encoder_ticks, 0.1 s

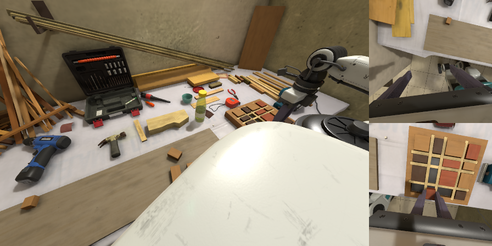R joints 88 140 -85 114 -87 92 -6, 89 -604 82, 0 0 -100, -34 -94 0, 29. L joints 116 74 -84 120 113 -112 51, 330 330 226, 1 0 -100, 0 -100 0, 128. Torso joints 360. Base. Camera 125 -59 461, 48 -51 -71, -73 -68 0
3045,3638,1083,3346,1061,3100,1981,29,3368,2890,1091,3417,3334,773,2630,128,360,0,0,2048

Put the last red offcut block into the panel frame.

3046,3639,1072,3349,1055,3090,1982,0,3368,2890,1091,3417,3334,772,2630,128,360,0,0,2048
